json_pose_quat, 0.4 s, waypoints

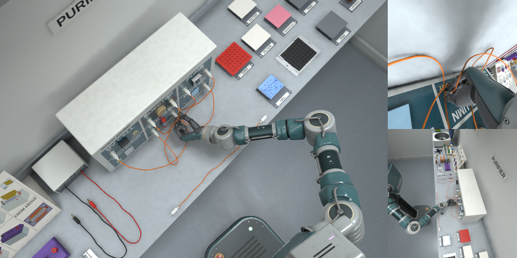R 663 -99 70, 99 -4 -10, -4 73 -68, 6, tips 15 33 126, 20 60 127, 5 47 117, -10 40 66, -21 39 59. Base. Camera 292 161 1483, 20 -19 -96, -66 -76 1
{"arm": {"position": [0.663, -0.099, 0.070], "rotation": [0.620, -0.258, 0.694, -0.259], "gripper": 0.006, "thumb": [0.015, 0.033, 0.126], "index": [0.020, 0.060, 0.127], "middle": [0.005, 0.047, 0.117], "ring": [-0.010, 0.040, 0.066], "little": [-0.021, 0.039, 0.059]}, "base": [0.000, 0.000, 0.000]}

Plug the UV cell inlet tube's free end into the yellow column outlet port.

{"arm": {"position": [0.591, -0.099, 0.096], "rotation": [0.617, -0.226, 0.706, -0.265], "gripper": 0.045, "thumb": [0.015, 0.003, 0.125], "index": [0.015, 0.086, 0.123], "middle": [0.007, 0.044, 0.074], "ring": [-0.010, 0.040, 0.065], "little": [-0.021, 0.040, 0.059]}, "base": [0.001, 0.000, 0.001]}
